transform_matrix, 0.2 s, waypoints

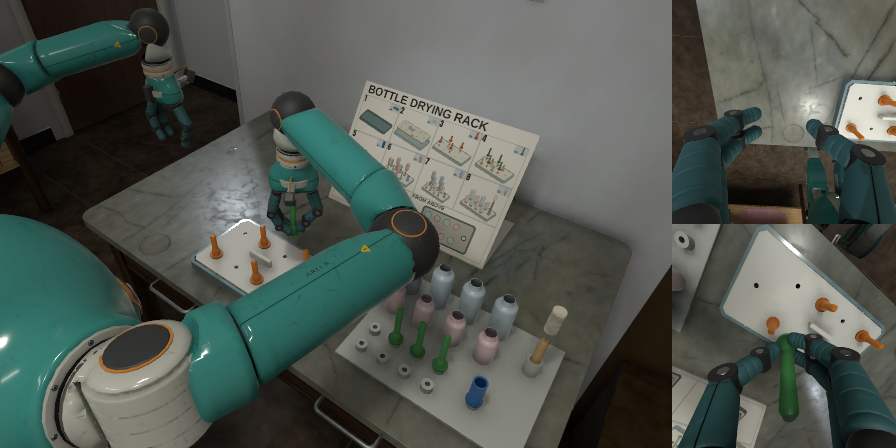R 501 -48 909, -3 2 -100, -60 80 3, 7, tips 0 -12 145, 12 11 146, -12 13 147. L 521 314 963, 0 1 -100, 0 -100 -1, 49, tips 0 33 145, 12 -33 146, -12 -33 147. Base. Camera -6 -512 1508, 61 44 -66, 60 -80 1
right matrix: -0.797 -0.603 -0.029 0.501 -0.603 0.797 0.021 -0.048 0.010 0.035 -0.999 0.909; gripper: 0.007; thumb: 0.000 -0.012 0.145; index: 0.012 0.011 0.146; middle: -0.012 0.013 0.147
left matrix: 1.000 0.004 0.002 0.521 0.004 -1.000 0.010 0.314 0.002 -0.010 -1.000 0.963; gripper: 0.049; thumb: 0.000 0.033 0.145; index: 0.012 -0.033 0.146; middle: -0.012 -0.033 0.147
base: 0.000 0.000 0.000

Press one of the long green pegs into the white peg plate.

right matrix: -0.797 -0.603 -0.027 0.508 -0.603 0.797 0.034 0.005 0.001 0.043 -0.999 0.905; gripper: 0.000; thumb: 0.000 -0.004 0.142; index: 0.012 0.007 0.144; middle: -0.012 0.004 0.144
left matrix: 1.000 0.004 0.002 0.521 0.004 -1.000 0.009 0.314 0.002 -0.009 -1.000 0.963; thumb: 0.000 0.034 0.145
